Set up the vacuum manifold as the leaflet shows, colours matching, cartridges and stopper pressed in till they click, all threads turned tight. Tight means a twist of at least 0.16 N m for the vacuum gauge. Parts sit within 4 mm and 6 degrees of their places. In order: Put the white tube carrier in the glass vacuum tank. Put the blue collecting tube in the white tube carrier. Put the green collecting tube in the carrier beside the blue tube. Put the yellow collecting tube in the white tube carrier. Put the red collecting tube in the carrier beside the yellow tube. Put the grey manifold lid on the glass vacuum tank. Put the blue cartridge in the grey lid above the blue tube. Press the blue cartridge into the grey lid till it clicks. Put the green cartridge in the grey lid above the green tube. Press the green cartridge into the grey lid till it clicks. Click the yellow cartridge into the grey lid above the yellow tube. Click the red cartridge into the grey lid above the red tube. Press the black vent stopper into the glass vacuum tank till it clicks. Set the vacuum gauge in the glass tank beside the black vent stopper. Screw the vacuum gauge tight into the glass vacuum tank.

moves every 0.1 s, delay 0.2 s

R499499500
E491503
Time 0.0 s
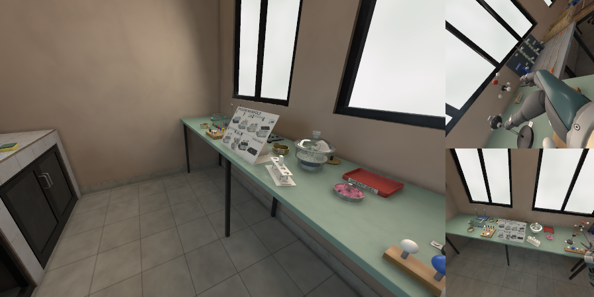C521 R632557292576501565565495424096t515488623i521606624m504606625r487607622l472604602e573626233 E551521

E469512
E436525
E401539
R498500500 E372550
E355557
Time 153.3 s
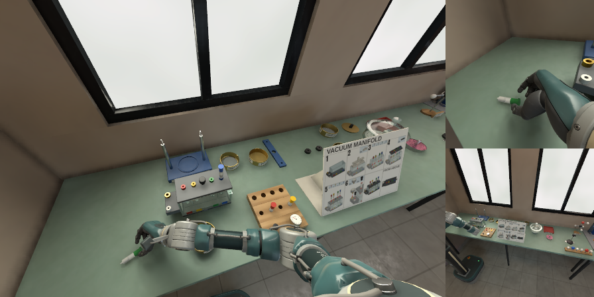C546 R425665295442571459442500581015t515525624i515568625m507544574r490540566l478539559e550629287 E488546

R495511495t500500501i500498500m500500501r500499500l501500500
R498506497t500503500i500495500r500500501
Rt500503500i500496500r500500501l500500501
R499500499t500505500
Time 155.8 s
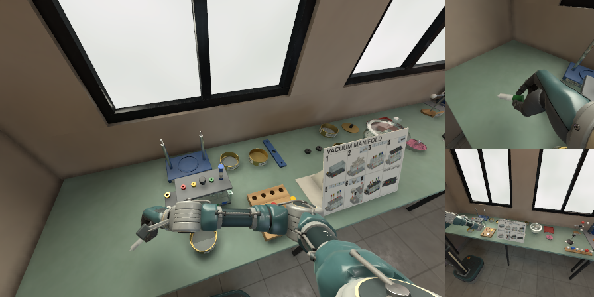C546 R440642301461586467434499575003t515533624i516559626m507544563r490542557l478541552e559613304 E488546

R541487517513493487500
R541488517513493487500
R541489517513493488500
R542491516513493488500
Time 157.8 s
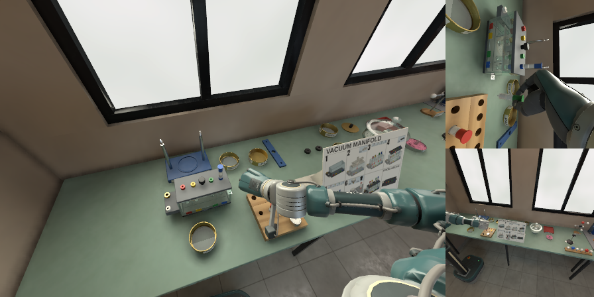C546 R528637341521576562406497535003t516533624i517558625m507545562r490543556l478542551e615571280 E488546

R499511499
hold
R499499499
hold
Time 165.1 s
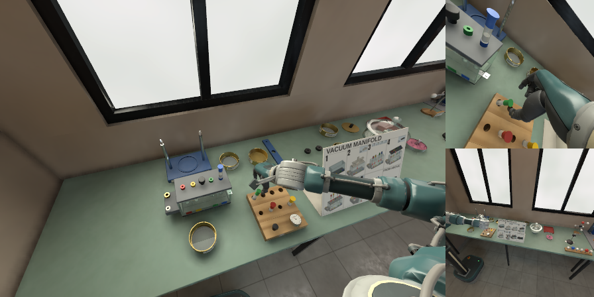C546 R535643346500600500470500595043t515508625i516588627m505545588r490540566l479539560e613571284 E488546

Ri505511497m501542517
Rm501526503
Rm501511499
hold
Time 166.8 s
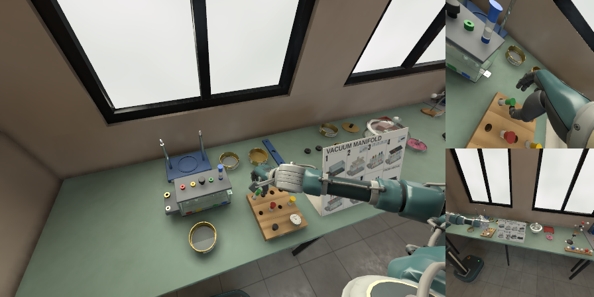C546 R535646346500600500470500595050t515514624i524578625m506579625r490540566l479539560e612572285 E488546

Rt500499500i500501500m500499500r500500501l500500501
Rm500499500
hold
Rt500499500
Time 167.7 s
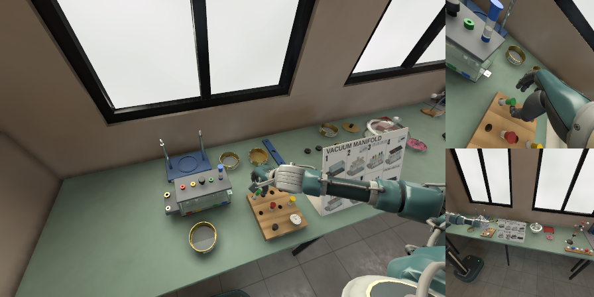C546 R535649346500600500470500596046t515516625i524577625m506577625r490540566l478539560e612573285 E488546

R499516498t500504500i500496500m500496500r499500500l501500500
R499514499i500498500m500499500
R499509499t500506499i500497499m500497499r500500499l500501499
R500504499t500503500i500496500m500496500r500500501l500501500
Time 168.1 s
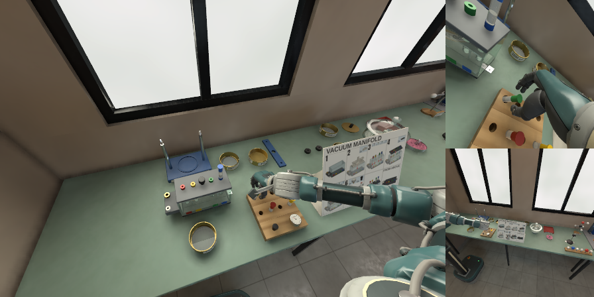C546 R535656345500600500470500595037t515521624i524573625m506573625r490540566l479539560e611576285 E488546

Rt500504500l500500501
Rt500502501i500497501m500496501r500500501l500499501
Rt500503500i500496500m500496500
R499500499t500504500i500495500m500495500
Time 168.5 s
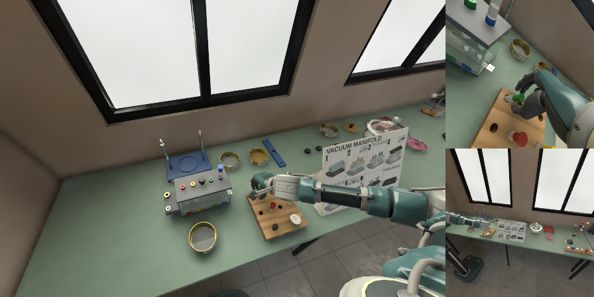C546 R535657345500600500470500596029t515525624i524570625m506569625r490540566l479539560e611576285 E488546

Rt500505500i500494500m500495500
Ri500495500m500495500
Rt500504500i500495500m500495500
Rt500504500i500495500m500495500
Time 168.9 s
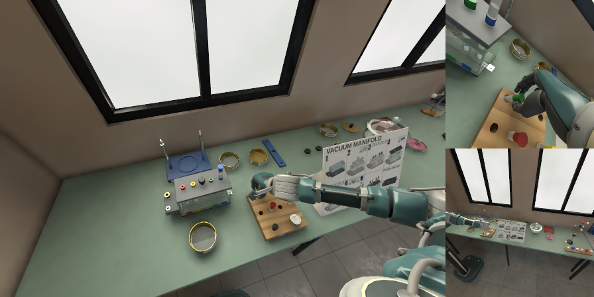C546 R535657345500600500470500596018t515530624i524564626m506563625r490540566l478539560e611576285 E488546

Rt499504500i500495500m500495500
Rt499505500i500494500m500495500
Rt500502499i500499499m500499499
Rt501507498i499498499m500498499r500500499l501501499
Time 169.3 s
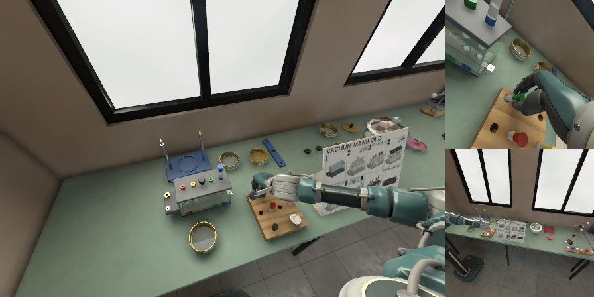C546 R535657345500600500470500596011t515532625i524559626m506559626r490540566l478539560e611576285 E488546

Rt501510496i499497498m500497497r500500497l501500497
Rm500496498
Ri499495498m500495498r500500497l501500497
Rt501508498r500500497l501500497
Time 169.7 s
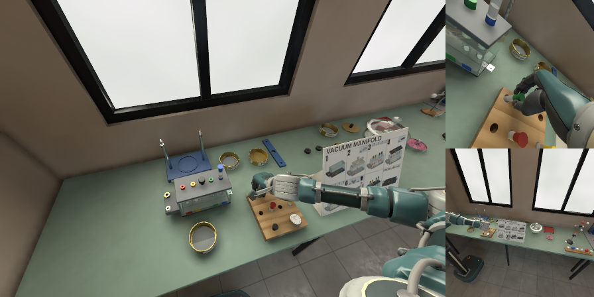C546 R535657345500600500470500596009t515534624i524559625m507559625r490540564l479539557e611576285 E488546

R497499498i499495499
R494498496r500500497l500500498
R491497495r500501497l500500498
R490497494
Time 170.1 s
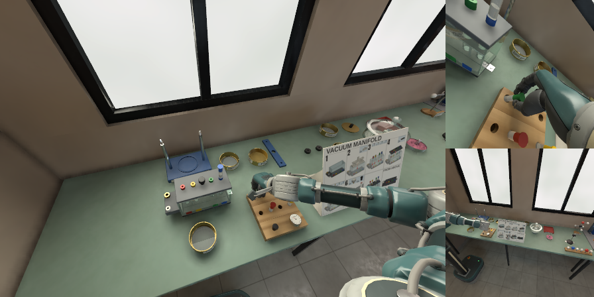C546 R534657345500600500470500596009t516534624i524558625m507558625r490540561l479539555e611577285 E488546

R491497495r500501498l500501498
hold
Rt500509497m499497499r500501498
hold
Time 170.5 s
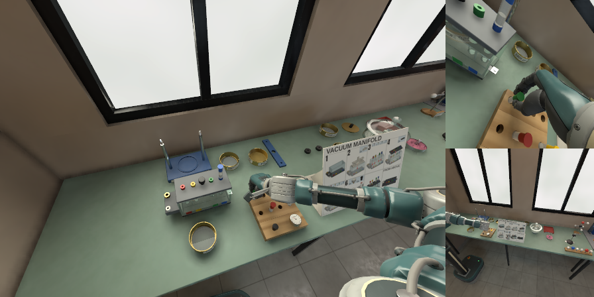C546 R532656343500600500470500596009t516533624i524558626m507558625r490541558l479540552e610578286 E488546

Rl500501499
Rt501514496i499493498m500495498r499502500
Rt502521492i498490496m500491496l500501500
Rt502523492i498489496r499501500
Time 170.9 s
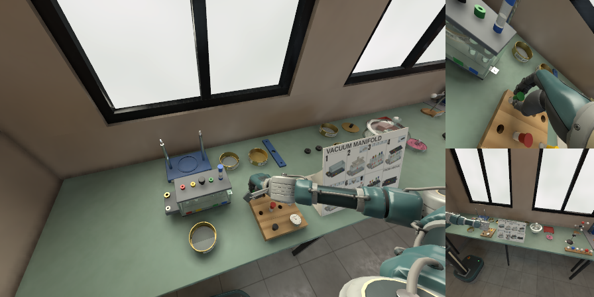C546 R532656343500600500470500596009t515534624i524558626m506558625r490542557l478541551e610578286 E488546

Rm499490496r500500499l500501500
Rr500500499
hold
hold
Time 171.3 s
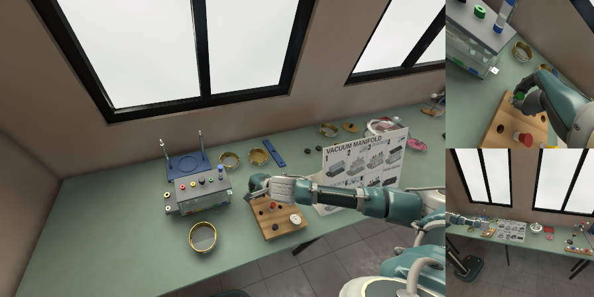C546 R532656343500600500470500596007t515536624i524558626m505557625r490543556l478542551e610578286 E488546

R499486499
R498470499i497488495
R497454499
R495447499
R490443500502500500500
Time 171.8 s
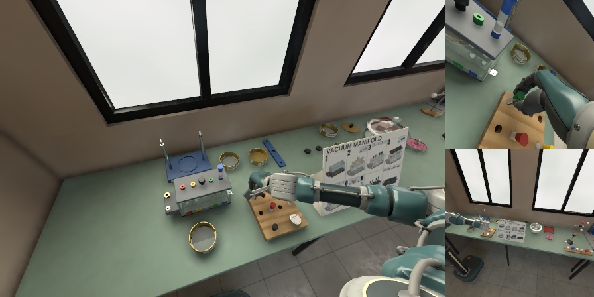C546 R531648343500600500470500596007t515536624i524558626m505557625r490543556l478542551e611574285 E488546

R483444501503500501500
R475447502504500501500e494491515
R469450502504499501500
R463454503503499501500
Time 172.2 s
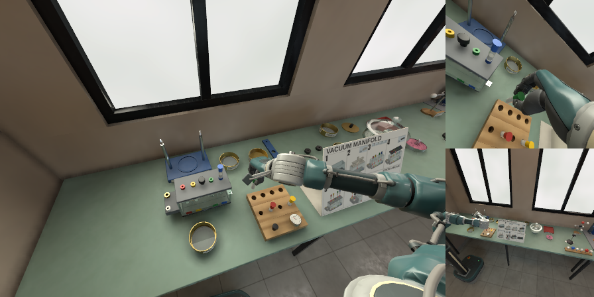C546 R527626344499600503471497596007t515536624i523558625m505557625r490543556l478542551e611569288 E488546

R459458504502500501500
R454463505502500501500
R451469505501499501500
R449481505498499500500
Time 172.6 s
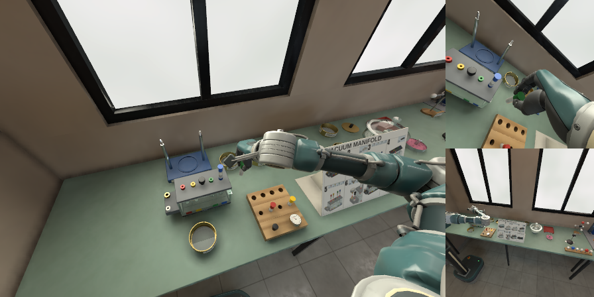C546 R512608346497600508470492595007t515536624i523558625m505557625r490543556l478542551e600570303 E488546

R450495505497500500500e453504535
R460518503497500499500
R474536502498500499500
R488540500
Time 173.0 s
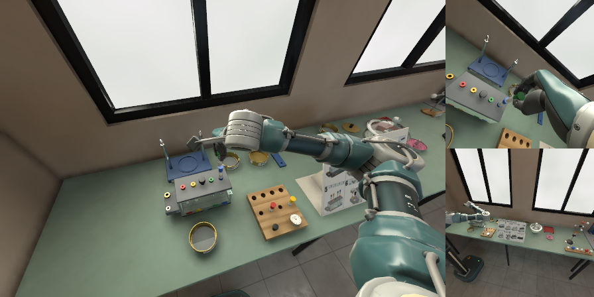C546 R492602348497600505470494595007t515536624i523558625m505557625r490543556l478542551e582573317 E488546

R496530499t501521492
R499516498
hold
hold
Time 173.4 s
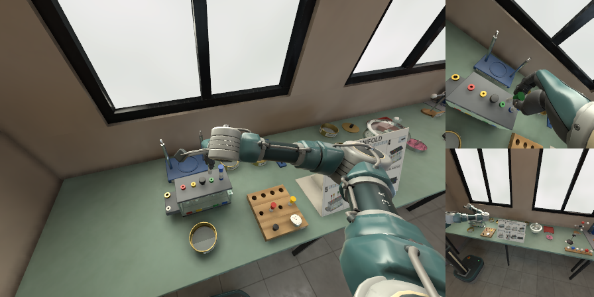C546 R487616348498600503470496595007t515536624i523558625m505557625r490543556l478542551e579579317 E488546

hold
hold
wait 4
R498503498503500496500
R497506497506500492500
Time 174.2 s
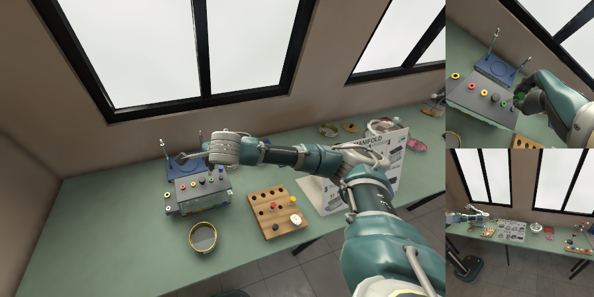C546 R488616348498600504470496595007t515536624i523558625m505557625r490543556l478542551e579579317 E488546

R497506496
R498502497502500497500
hold
hold
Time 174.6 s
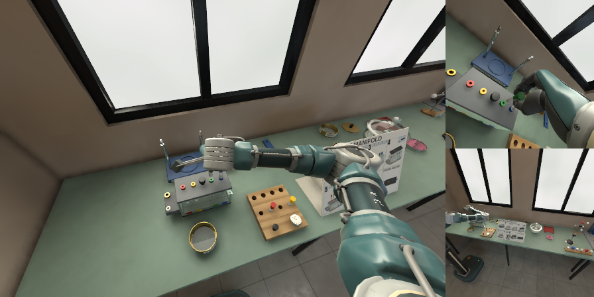C546 R487618348505599509469493595007t515536624i523558625m505557625r490543556l478542551e576580318 E488546

hold
hold
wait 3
R500505499
R500510499
